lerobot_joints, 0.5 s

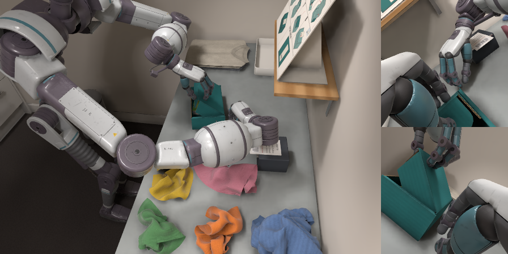R joints 82 24 -66 63 127 -84 -92, 715 11 861, -24 42 -88, -42 77 48, 8, tips 22 44 153, 30 72 154, 6 72 154. L joints 73 40 -70 139 14 -101 74, 562 49 953, 20 3 -98, -98 3 -20, 29, tips 21 -33 154, 30 -83 154, 6 -82 155. Torso joints 473. Base. Camera 774 -872 1728, -19 68 -71, 98 21 -7
{"right_j1.pos": 82.4, "right_j2.pos": 24.3, "right_j3.pos": -66.5, "right_j4.pos": 62.7, "right_j5.pos": 126.9, "right_j6.pos": -83.7, "right_j7.pos": -92.0, "right_grip.pos": 7, "right_thumb_x.pos": 21.7, "right_thumb_y.pos": 43.7, "right_thumb_z.pos": 153.4, "right_index_x.pos": 29.6, "right_index_y.pos": 72.5, "right_index_z.pos": 154.4, "right_middle_x.pos": 5.9, "right_middle_y.pos": 72.1, "right_middle_z.pos": 154.5, "left_j1.pos": 73.2, "left_j2.pos": 39.8, "left_j3.pos": -69.6, "left_j4.pos": 138.7, "left_j5.pos": 13.7, "left_j6.pos": -101.1, "left_j7.pos": 74.0, "left_grip.pos": 24, "left_thumb_x.pos": 21.2, "left_thumb_y.pos": -33.2, "left_thumb_z.pos": 153.5, "left_index_x.pos": 29.9, "left_index_y.pos": -82.6, "left_index_z.pos": 154.5, "left_middle_x.pos": 6.1, "left_middle_y.pos": -82.5, "left_middle_z.pos": 154.6, "t1.pos": 473.2, "forward.pos": 0.0, "left.pos": 0.0, "turn_left.pos": 0.0}

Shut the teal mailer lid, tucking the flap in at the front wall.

{"right_j1.pos": 81.3, "right_j2.pos": 21.1, "right_j3.pos": -67.4, "right_j4.pos": 65.0, "right_j5.pos": 124.5, "right_j6.pos": -80.3, "right_j7.pos": -90.7, "right_grip.pos": 8, "right_thumb_x.pos": 21.5, "right_thumb_y.pos": 43.7, "right_thumb_z.pos": 154.1, "right_index_x.pos": 29.6, "right_index_y.pos": 72.7, "right_index_z.pos": 154.5, "right_middle_x.pos": 5.8, "right_middle_y.pos": 72.6, "right_middle_z.pos": 154.3, "left_j1.pos": 72.2, "left_j2.pos": 39.9, "left_j3.pos": -72.6, "left_j4.pos": 139.1, "left_j5.pos": 6.7, "left_j6.pos": -100.7, "left_j7.pos": 74.3, "left_grip.pos": 11, "left_thumb_x.pos": 21.2, "left_thumb_y.pos": -37.6, "left_thumb_z.pos": 152.7, "left_index_x.pos": 30.3, "left_index_y.pos": -79.6, "left_index_z.pos": 153.8, "left_middle_x.pos": 6.1, "left_middle_y.pos": -82.5, "left_middle_z.pos": 154.5, "t1.pos": 472.7, "forward.pos": -0.2, "left.pos": 0.1, "turn_left.pos": 0.0}
